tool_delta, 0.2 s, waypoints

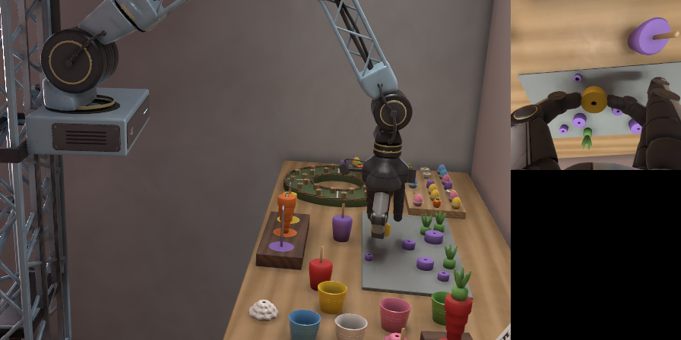R 299 569 1435, 0 100 0, 27 -1 96, 37, tips 0 -34 158, 30 102 174, 0 26 160, -30 107 171. Base. Camera 636, 1 29 96, 100 -3 0

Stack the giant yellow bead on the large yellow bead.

R548518469501501521485t500505498i500506496m500491497r500498501
